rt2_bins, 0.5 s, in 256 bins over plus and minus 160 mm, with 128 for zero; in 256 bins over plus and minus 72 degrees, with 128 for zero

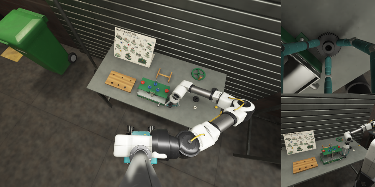R 369 -270 32, 0 0 -100, -100 3 0, 39, tips 0 -26 200, 22 13 199, -22 13 199. Base. Camera 33 -9 1150, 36 2 -93, 3 -100 -1

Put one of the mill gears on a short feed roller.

0 128 128 126 128 128 128 209 128 132 128 125 125 128 131 126 128 128 128 128
